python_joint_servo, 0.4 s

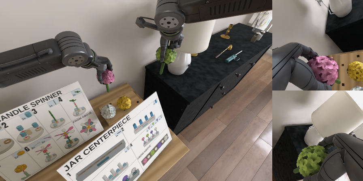R joints 139 29 -129 108 89 -74 101, 533 -158 407, 0 0 -100, 85 -53 0, 60, tips 13 4 104, 20 76 105, 6 76 105, -8 34 54, -18 33 49. L joints 89 42 -84 111 64 -69 49, 533 80 316, 0 0 -100, -91 42 0, 56, tips 12 -6 105, 20 -75 106, 5 -74 105, -9 -36 47, -18 -35 43. Torso joints 767. Base. Head -6 49. Camera 132 -8 674, 65 -7 -76, -10 -99 0
right.servo_j([2.422, 0.510, -2.259, 1.883, 1.555, -1.290, 1.762])
right.gripper.move(0.060)
right.move_thumb(0.013, 0.004, 0.104)
right.move_index(0.020, 0.076, 0.105)
right.move_middle(0.006, 0.076, 0.105)
right.move_ring(-0.008, 0.034, 0.054)
right.move_little(-0.018, 0.033, 0.049)
left.servo_j([1.562, 0.731, -1.473, 1.945, 1.121, -1.207, 0.850])
left.gripper.move(0.056)
left.move_thumb(0.012, -0.006, 0.105)
left.move_index(0.020, -0.075, 0.106)
left.move_middle(0.005, -0.074, 0.105)
left.move_ring(-0.009, -0.036, 0.047)
left.move_little(-0.018, -0.035, 0.043)
torso.move(0.767)
base.move(0.000, 0.000, 0.000)
head.move(-0.100, 0.854)

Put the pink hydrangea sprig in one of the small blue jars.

right.servo_j([2.425, 0.507, -2.257, 1.887, 1.557, -1.293, 1.767])
right.gripper.move(0.056)
right.move_thumb(0.013, 0.007, 0.104)
right.move_index(0.019, 0.076, 0.105)
right.move_middle(0.006, 0.075, 0.105)
right.move_little(-0.018, 0.033, 0.050)
left.servo_j([1.563, 0.736, -1.472, 1.952, 1.121, -1.208, 0.852])
left.gripper.move(0.040)
left.move_thumb(0.012, -0.016, 0.105)
left.move_index(0.020, -0.072, 0.106)
left.move_middle(0.005, -0.068, 0.105)
left.move_little(-0.018, -0.034, 0.044)
base.move(-0.003, 0.003, 0.014)
head.move(-0.098, 0.854)
